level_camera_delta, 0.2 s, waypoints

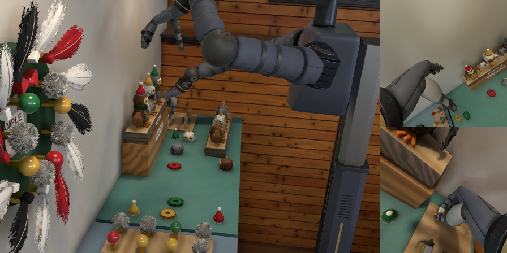R -71 715 1942, 0 100 0, -99 0 12, 5, tips 15 32 124, 16 60 125, 7 43 72, -10 40 64, -21 39 58. L -71 294 1448, 0 100 0, 98 0 -20, 96, tips 15 12 123, 21 -106 124, 4 -106 125, -13 -107 122, -28 -104 102. Base. Camera 775, 2 37 93, 100 -5 0

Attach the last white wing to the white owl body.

R500491500500500500495t501513496i502487495m500500497r500500497l501501498 L500500500 B500500500
